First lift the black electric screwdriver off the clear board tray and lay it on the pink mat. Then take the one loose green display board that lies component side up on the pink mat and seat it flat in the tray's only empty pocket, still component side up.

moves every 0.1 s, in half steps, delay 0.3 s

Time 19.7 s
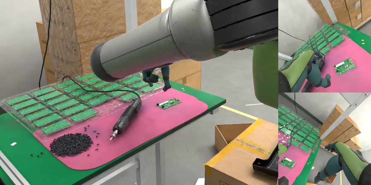C524 R543560539500600500442500581096t515488623i521606624m504606625r487607622l472604602e634548508 L514615510499600500566501424035t515487614i515418617m506456574r490460566l479461559e484556419

L504538501502500501500t500502498i500499496m500500501r500500501l501500500
L500522500t500498499i500502499m499500500r499500500l500500499
L498512499t501494498i501505499m500500498r500500498l500499498
Lt500503499i500497499m500500501r500500501l500500501
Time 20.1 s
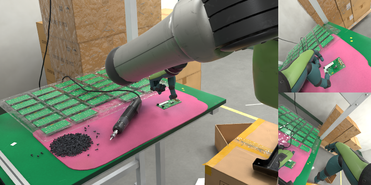C524 R543560539500600500442500581096t515488623i521606624m504606625r487607622l472604602e634548508 L520627515500600500560499420029t515483611i516423613m507456573r490460565l479461559e491561422

L500502500
Lm500500502r500500502l500500501
Lt500503500l500500501
hold
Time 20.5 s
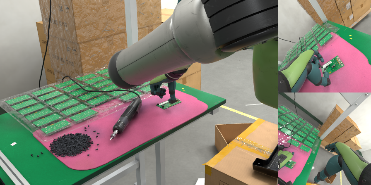C524 R543560539500600500442500581096t515488623i521606624m504606625r487607622l472604602e634549508 L520630515500600500560500420022t516479609i516427610m506456572r490460564l479460558e492563421

L500502500
L500506500
L500510500l500500499
L500512503
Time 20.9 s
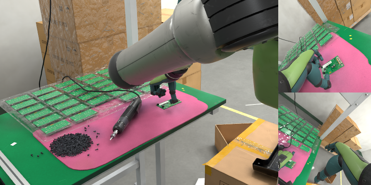C524 R543560539500600500442500581096t515488623i521606624m504606625r487607622l472604602e634549508 L520630515500600500560500420033t516486609i516420610m506456574r490460566l479461560e492563421

L500512503
L500512500e502498504
L501510498
L500510500
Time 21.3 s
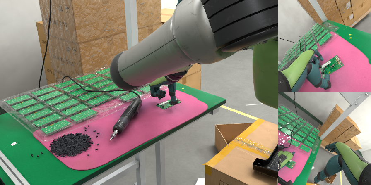C524 R543560539500600500442500581096t515488623i521606624m504606625r487607622l472604602e634549508 L520632515500600500560500420033t516486609i516420610m506456574r490460566l478461559e493564422

L500512500
L500512500
L500510500
L500500500i500500501
